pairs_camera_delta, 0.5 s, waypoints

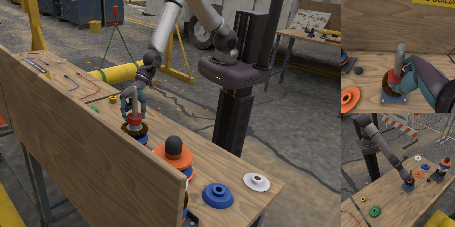R -133 11 979, 17 99 3, -90 16 -40, 29, tips 14 17 124, 16 77 125, 7 45 63, -10 43 56, -22 42 51. Base. Camera 653, 6 -87 -48

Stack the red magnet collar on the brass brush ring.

position x=-1 y=+5 z=+3 rotation rx=+0.0 ry=+0.0 rz=+0.1 grip=-15 thumb thumb_x=+3 thumb_y=+27 thumb_z=-6 index index_x=+2 index_y=-26 index_z=-7 middle middle_x=+0 middle_y=+0 middle_z=+0 ring ring_x=+0 ring_y=-1 ring_z=+1 little little_x=+1 little_y=+0 little_z=+0 | base forward=+0 left=+0 turn_left=+0.0
